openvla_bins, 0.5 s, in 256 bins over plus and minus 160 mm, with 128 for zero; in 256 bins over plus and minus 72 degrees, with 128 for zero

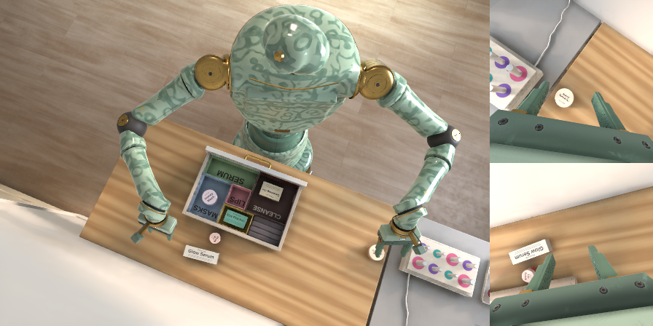R -282 234 1136, -12 54 83, -93 -36 10, 59. L 479 296 1115, 1 76 65, -100 2 0, 75. Base. Camera 2094, -1 -25 -97

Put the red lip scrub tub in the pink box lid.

163 134 145 128 128 128 136 129 137 163 128 128 128 173 128 128 128
